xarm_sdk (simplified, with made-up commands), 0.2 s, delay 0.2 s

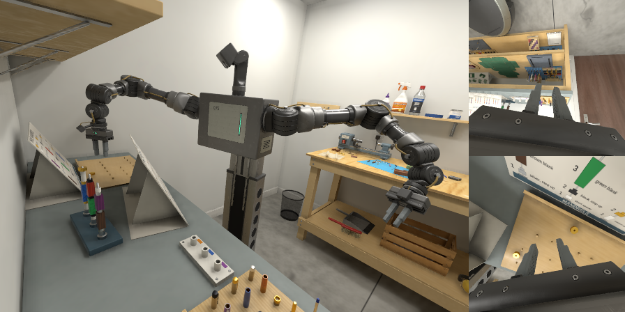R 456 -507 1005, 0 0 -100, 41 -91 0, 38. L 95 701 975, 59 -32 -74, 54 84 7, 22. Base. Camera 949 566 1341, -82 -51 -28, -55 83 9
right.set_servo_cartesian([456.1, -507.4, 1005.2, -179.8, -0.2, 24.0])
right.set_gripper_position(290)
left.set_servo_cartesian([94.8, 700.6, 975.4, 174.8, 41.6, 143.7])
left.set_gripper_position(173)
base.move(0.0, 0.0, 0.0)

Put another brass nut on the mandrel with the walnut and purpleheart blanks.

right.set_servo_cartesian([456.9, -505.6, 1006.5, -179.9, -0.1, 24.0])
left.set_servo_cartesian([92.8, 701.6, 975.0, 174.8, 41.8, 143.7])
base.move(0.0, 0.0, 7.0)
